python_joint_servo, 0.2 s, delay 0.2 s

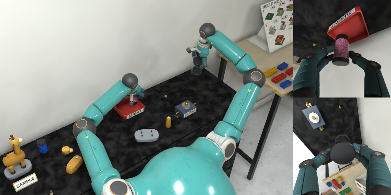R joints 14 122 36 79 -75 96 -154, 506 -510 257, 25 -16 -95, 92 -26 29, 46, tips 0 -32 145, 12 32 147, -12 32 147. L joints 125 23 -64 74 -111 76 130, 609 -177 131, 44 -35 -83, 62 78 0, 31, tips 0 23 145, 12 -25 147, -12 -24 146. Torso joints 326. Base. Camera -506 547 1299, 60 -44 -67, -58 -82 1
right.servo_j([0.240, 2.131, 0.636, 1.378, -1.313, 1.679, -2.691])
right.gripper.move(0.046)
right.move_thumb(0.000, -0.032, 0.145)
right.move_index(0.012, 0.032, 0.147)
right.move_middle(-0.012, 0.032, 0.147)
left.servo_j([2.190, 0.409, -1.121, 1.287, -1.929, 1.323, 2.271])
left.gripper.move(0.031)
left.move_thumb(0.000, 0.023, 0.145)
left.move_index(0.012, -0.025, 0.147)
left.move_middle(-0.012, -0.024, 0.146)
torso.move(0.326)
base.move(0.000, 0.000, 0.000)

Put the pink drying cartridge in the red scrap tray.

right.servo_j([0.241, 2.131, 0.636, 1.378, -1.314, 1.680, -2.690])
right.gripper.move(0.032)
right.move_thumb(0.000, -0.006, 0.137)
right.move_index(0.012, 0.011, 0.141)
right.move_middle(-0.012, 0.011, 0.141)
left.servo_j([2.146, 0.411, -1.144, 1.312, -1.968, 1.293, 2.299])
left.gripper.move(0.016)
left.move_thumb(0.000, 0.012, 0.142)
left.move_index(0.012, -0.017, 0.145)
left.move_middle(-0.012, -0.017, 0.145)
